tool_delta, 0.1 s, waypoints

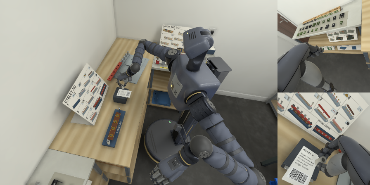R -116 843 800, 0 100 0, -98 0 18, 12, tips 15 32 124, 23 58 126, 6 59 125, -10 43 56, -22 42 51. L 125 674 142, 0 100 0, 91 0 42, 96, tips 15 12 123, 21 -106 124, 4 -106 125, -13 -107 122, -28 -104 102. Base. Camera 990, 2 76 65, 100 -2 0

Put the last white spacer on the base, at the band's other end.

R551501500500500499488t501515495i499491497m499492496r500500499l501499501 L500500500 B500500500
